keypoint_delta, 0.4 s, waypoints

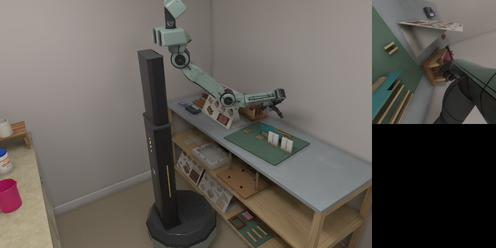R 598 908 1833, 42 87 26, -52 -1 85, 115, tips 19 -30 137, 27 142 138, 5 143 138, -16 143 134. Base. Camera 1080, -2 47 88, 100 5 0

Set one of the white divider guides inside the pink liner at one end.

R478501342503501513484501500t501500500i500500500m500500500r500500500 B500500500
